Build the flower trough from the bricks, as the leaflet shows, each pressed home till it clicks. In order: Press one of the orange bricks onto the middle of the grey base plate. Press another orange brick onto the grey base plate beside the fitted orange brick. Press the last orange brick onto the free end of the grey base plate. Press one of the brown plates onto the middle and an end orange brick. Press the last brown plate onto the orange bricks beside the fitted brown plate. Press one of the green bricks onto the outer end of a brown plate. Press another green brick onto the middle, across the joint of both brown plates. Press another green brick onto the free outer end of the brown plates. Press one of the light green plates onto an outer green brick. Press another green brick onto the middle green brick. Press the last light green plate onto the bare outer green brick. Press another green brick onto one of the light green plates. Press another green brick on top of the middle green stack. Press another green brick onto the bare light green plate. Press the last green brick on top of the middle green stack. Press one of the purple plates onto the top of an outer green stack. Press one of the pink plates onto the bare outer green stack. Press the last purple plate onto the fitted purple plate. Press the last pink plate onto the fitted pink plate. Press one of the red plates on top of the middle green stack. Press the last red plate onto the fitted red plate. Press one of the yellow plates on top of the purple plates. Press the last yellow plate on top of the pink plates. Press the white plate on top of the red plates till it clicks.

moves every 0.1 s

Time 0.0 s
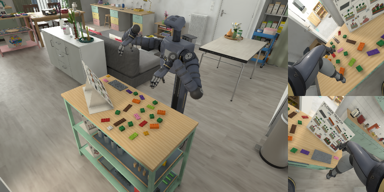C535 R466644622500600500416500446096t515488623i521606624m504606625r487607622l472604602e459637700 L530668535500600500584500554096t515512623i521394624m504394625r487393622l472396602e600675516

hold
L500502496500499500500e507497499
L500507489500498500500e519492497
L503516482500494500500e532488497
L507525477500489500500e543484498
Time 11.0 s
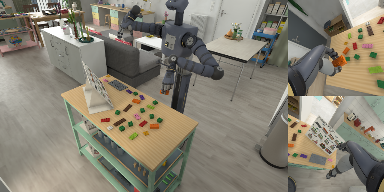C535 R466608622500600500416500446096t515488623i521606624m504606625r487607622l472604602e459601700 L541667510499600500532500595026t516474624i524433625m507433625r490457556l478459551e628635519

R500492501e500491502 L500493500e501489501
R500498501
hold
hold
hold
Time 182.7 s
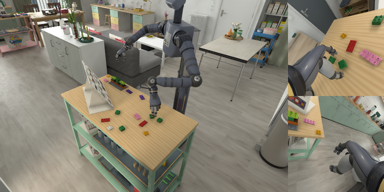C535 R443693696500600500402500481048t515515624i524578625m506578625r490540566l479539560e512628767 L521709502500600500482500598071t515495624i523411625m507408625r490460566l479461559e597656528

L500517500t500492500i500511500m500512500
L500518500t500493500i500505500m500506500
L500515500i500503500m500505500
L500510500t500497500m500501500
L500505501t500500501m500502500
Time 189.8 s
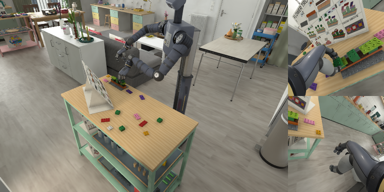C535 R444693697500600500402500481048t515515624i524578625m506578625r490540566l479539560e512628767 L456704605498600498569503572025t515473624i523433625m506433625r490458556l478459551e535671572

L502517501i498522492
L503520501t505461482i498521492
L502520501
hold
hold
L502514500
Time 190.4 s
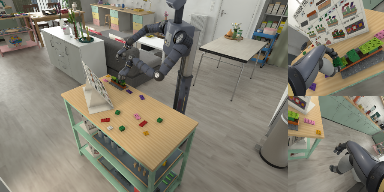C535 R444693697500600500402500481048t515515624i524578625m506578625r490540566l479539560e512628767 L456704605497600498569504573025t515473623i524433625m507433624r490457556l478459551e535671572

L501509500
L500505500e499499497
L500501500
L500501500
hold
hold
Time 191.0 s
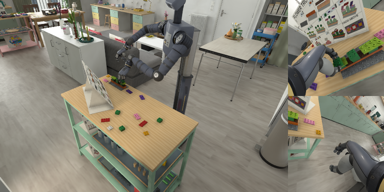C535 R443693697500600500402500481048t515515624i524578625m506578625r490540566l479539560e512628767 L456704605499600498569502572025t515473624i524433625m507433624r490457556l478459551e534671572

L500501500t502479494i499511498m499510497
L500499500t500501500i500501500m500501500
L500496500t500501500i500499500m500499500
L500491499t500502500i500497500m500497500
L501483492t500502500i500496500m500496500
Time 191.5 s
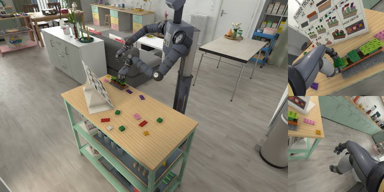C535 R443693697501600500402501481048t515515624i524578625m506578625r490540566l479539560e512628767 L456701604499600498569502572031t515477624i524431625m507431625r490457556l478459551e534671572

L503479482t500508500i500492500m500492500r500501502l500501501
L507483466500499500500t500509500i500492500m500492500r500503503l501503503
L511489453501498500500t500506500r500502506l501502505e516497465
L516494447501497500500r500501504e523497461
L520496447500497500500r500500503e527497462
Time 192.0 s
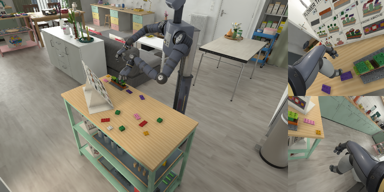C535 R443693696500600500402500481048t515515624i524578625m506578625r490540566l479539560e512628767 L462694583499600499566502575048t515485624i524422625m507422625r490460562l479461556e540669557

L524499450500496499500r500500502l500500502e530498465
L526500452500495500500r500500502e532497468
L528501453500494500500r500500502l500500502e534495469
L530501453500493500500r500500502e536493471
L532501454500491500500r500500502l501500502e537491474
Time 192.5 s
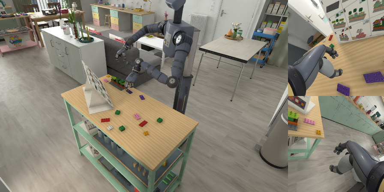C535 R443693697501600500402501481048t515515624i524578625m506578625r490540566l479539560e512628767 L476694559499600499559502580048t515485624i524422625m507422625r490460565l478461558e559667540

L534502456500490499500e538489476
L535502457500490499500l500500501e538487477
L536502458500489500500e539485479
L537503459500488500500e539483481
L538503460500487500500e538481483
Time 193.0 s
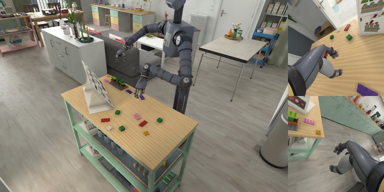C535 R443693697501600500402501481048t515515624i524578625m506578625r490540566l479539560e512628767 L495695537499600499542501591048t515485624i524422625m507422625r490460566l478461560e580659528

L539503461500485500500e537479485
L540503462500484499500
L540503462500482499500
L539504463500481500500
L537504466500481500500
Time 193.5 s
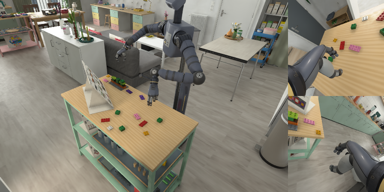C535 R443693697500600500402500481048t515515624i524578625m506578625r490540566l479539560e512628767 L519697514499600500509500600048t515485624i524422625m507422625r490460566l478461560e600647522

L536504469500481499500
L534504471500481499500e519491501
L531504473500481499500
L529504474500481499500
L528504476500480500500
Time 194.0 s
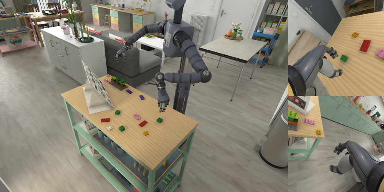C535 R443693696501600500402500481048t515515624i524578625m506578625r490540566l479539560e512628767 L535699501499600500477499597048t515485624i524422625m507422625r490460566l478461560e610644524

L527505477499480500500
L525506478499481499500
L520508478500481499500e500505503
L513511480500481500500e492506501
L497512489500481500500
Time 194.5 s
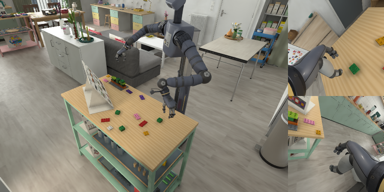C535 R443693697500600500402500481048t515515624i524578625m506578625r490540566l479539560e512628767 L547704489499600500440499580048t515485624i524422625m507422625r490460566l478461560e612648527

L481511500500482499500
L472508507500486499500
L473507508500491500500
L482509506500495500500
L492511503
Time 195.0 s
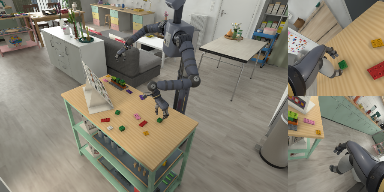C535 R443694697501600500402501481048t515515624i524578625m506578625r490540566l479539560e512628767 L535709491500600500426500567048t515485624i524422625m507422625r490460566l478461560e595656528

L499508501
hold
L500500500
hold
hold
hold
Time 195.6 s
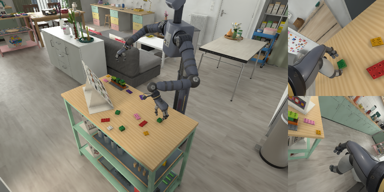C535 R443693697500600500402500481048t515515624i524578625m506578625r490540566l479539560e512628767 L535710491500600500426500567048t515485624i524422625m507422625r490460566l478461560e594657528

L500505500
L500510500
L500514501
L500514501
L500511500
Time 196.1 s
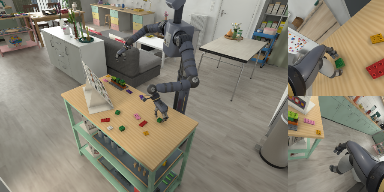C535 R443693696500600500402500481048t515515624i524578625m506578625r490540566l479539560e512628767 L535715491500600500426500567048t515485624i524422625m507422625r490460566l478461560e594659530

L500508499
hold
hold
hold
Lt500495500i500505500m500505500
hold
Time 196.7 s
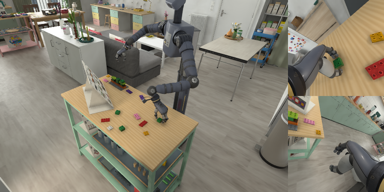C535 R443693697500600500402500481048t515515624i524578625m506578625r490540566l479539560e512628767 L535718491500600500426500567048t515485624i524422625m507422625r490460566l478461560e593660530

Lt500495500i500505500m500505500
Lt500496500i500505500m500504500
Lt500496500i500505500m500504500
Lt500496500i500505500m500504500
Lt500496500i500505500m500504500
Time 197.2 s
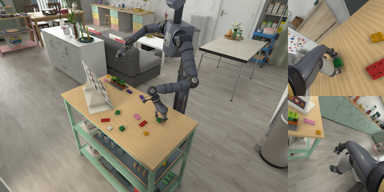C535 R443693696500600500402500481048t515515624i524578625m506578625r490540566l479539560e512628767 L535718491500600500426500567031t515477624i524432625m507431625r490460566l478461560e593660530

Lt500496500i500505500m500504500
Lt500501500i500499500m500505500
Lt500491498i499504499m499503499r500500499l501500499
Lt501481495i498508497m499506497r500500497l501500497
Lt502474492i498512497m499509496
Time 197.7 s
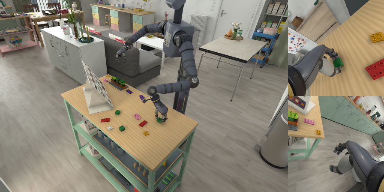C535 R443693696500600500402500481048t515515624i524578625m506578625r490540566l479539560e512628767 L535717491500600500426500567027t515476624i524434625m506433625r490460565l479461558e593660530

Lm500510496r500500497l501500497
L500496500i499513496m500511496r500500497l501499497
L499489499
L490485493500502500500r500500497l500500498
L476486485500505500500l500500498
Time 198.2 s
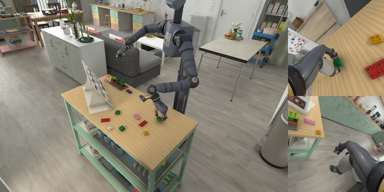C535 R443693697500600500402500481048t515515624i524578625m506578625r490540566l479539560e512628767 L534714490500600500427500568026t515475624i524434625m507433625r490460560l479460554e592659529

L464487481500510500500r500499497e472492490
L455487483500515500500
L451487492499517500500l500499499
L449488504499518501500
L451489516500518501500r500499499l500499499
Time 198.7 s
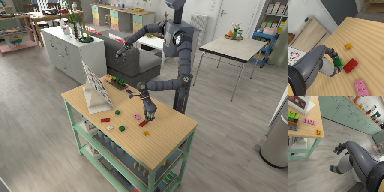C535 R443693696500600500402500481048t515515624i524578625m506578625r490540566l479539560e512628767 L510707484500600500447500585026t515475624i524434625m507434625r490459557l479460552e575656526

L454489524500518501500
L457490531500518501500
L461492536500517501500t503476493r499499499l500499499
L465493539500517500500e482502507
L468493542500517500500
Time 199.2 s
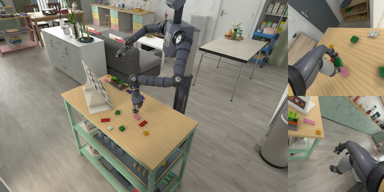C535 R443693696500600500402500481048t515515624i524578625m506578625r490540566l479539560e512628767 L487702500500600500477500597026t515475624i524434625m507434625r490458556l478458551e563658530

L470493544500516501500
L472494545500516501500
L474494546500515500500
L476495547500515500500
L477495548500515500500e483503512
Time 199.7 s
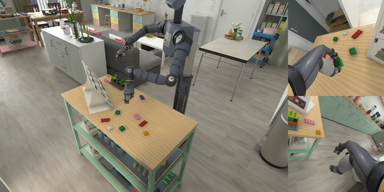C535 R443693697500600500402500481048t515515624i524578625m506578625r490540566l479539560e512628767 L473699522500600500504500600026t515475624i524434625m507434625r490458556l478458551e553661536

L478495549500514500500e482502513
L480496549501514500500e482503516
L481496550501514501500e483504518
L483496551500513501500e482504519
L484496551500512500500e481503520
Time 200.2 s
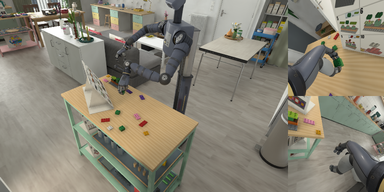C535 R443693697500600500402500481048t515515624i524578625m506578625r490540566l479539560e512628767 L461696551499600500532500595026t515475624i524434625m507434625r490458556l478458551e543663545

L485496551501512500500e480502521
L485496551501512500500
L486497551500512500500
L487497551500512500500
L488497552500511500500
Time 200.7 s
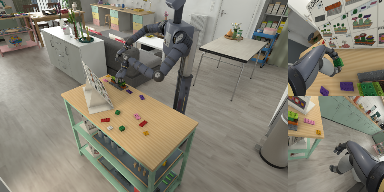C535 R443693696500600500402500481048t515515624i524578625m506578625r490540566l479539560e512628767 L452695579500600500553500585026t515475624i524434625m507434625r490458556l478458551e532664558

L488498553500511500500e482497527
L489498553501511501500e483496527
L490498552501511501500e484496528
L491499549500509500500
L492501543500506500500
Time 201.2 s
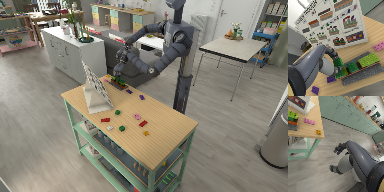C535 R443693697500600500402500481048t515515624i524578625m506578625r490540566l479539560e512628767 L446694605500600500567500574026t515475624i524434625m507434625r490458556l478458551e523662573

L495505531
L498510515
L500511503
hold
hold
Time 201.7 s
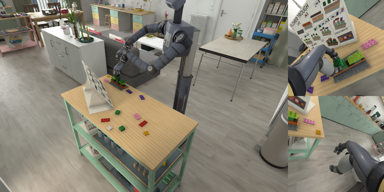C535 R443693696500600500402500481048t515515624i524578625m506578625r490540566l479539560e512628767 L444698616500600500570500572026t515475624i524434625m507434625r490458556l478458551e522662580

hold
L500500500500501500500
hold
L500500500500500500500
L500501500500499500500
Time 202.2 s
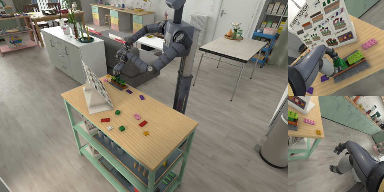C535 R443693697500600500402500481048t515515624i524578625m506578625r490540566l479539560e512628767 L444698616500600500570500571026t515475624i524434625m507434625r490458556l478458551e522662580

L501502500500498501500
L501503499499497501500t504476493r500499500
L501503499
L500502500
L500501501
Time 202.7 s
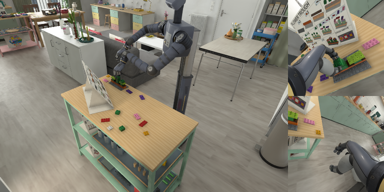C535 R443693697500600500402500481048t515515624i524578625m506578625r490540566l479539560e512628767 L444699615499600499568501573026t516475624i524434625m507434625r490457556l478458551e522663581

hold
L499501500
hold
L500501500
hold
hold
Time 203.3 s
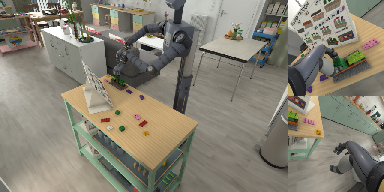C535 R443693697500600500402500481048t515515624i524578625m506578625r490540566l479539560e512628767 L444699615499600499568501573026t515475624i524434625m507434625r490457556l478458551e522663581

L501505500t505465487i497518494m499516493
L501509501t505460483i497520493m499518492
L502512501t506459482i497522492m499519491
L502516501
L502518501
